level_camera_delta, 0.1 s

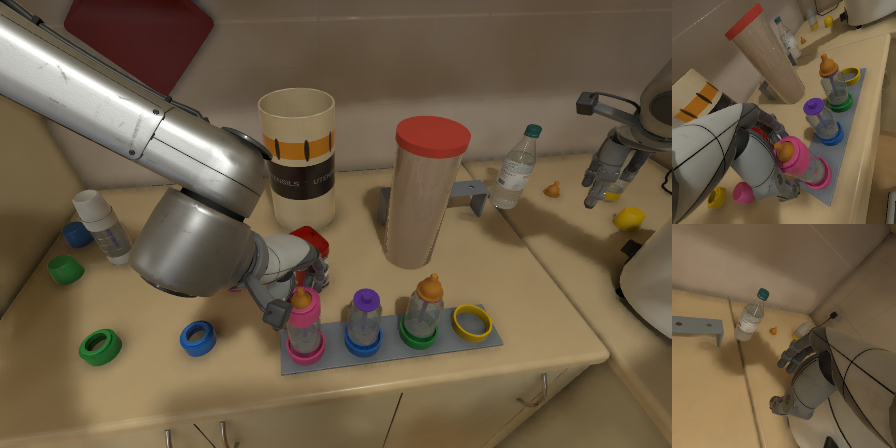R 428 321 439, 0 100 0, 61 0 80, 45, tips 14 20 134, 26 81 136, 7 82 135, -11 44 71. L -57 409 279, 0 100 -1, -51 -1 -86, 65, tips 12 -10 134, 26 -91 135, 7 -91 135, -11 -44 71. Base. Head -8 42. Camera 546, 0 67 74, 100 0 0

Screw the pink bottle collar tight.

R504502499500500500501t500500500i500500500m500499500r500500499 L504500499501446500501t499500500i500499500r500500500 B500500500 E501499
